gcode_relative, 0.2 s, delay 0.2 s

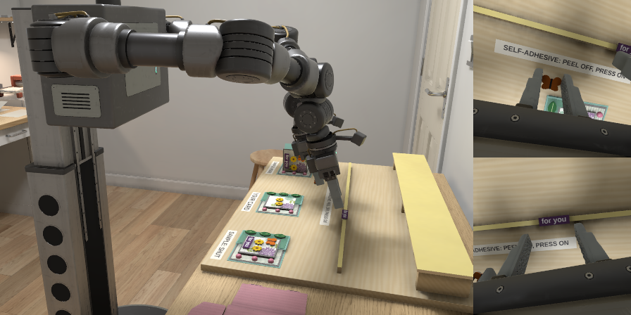R 635 -65 74, 31 2 -95, 5 -100 0, 62. L 591 58 74, 32 -1 -95, -4 -100 0, 28. Base. Camera 603 -1050 474, -20 93 -30, 98 21 0

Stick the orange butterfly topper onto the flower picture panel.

T1 G91 G1 X0.6 Y0.0 Z-0.3 A-0.2 B0.1 C-0.6 S62.3
T2 G91 G1 X0.0 Y0.0 Z0.0 A0.0 B0.0 C0.0 S18.0
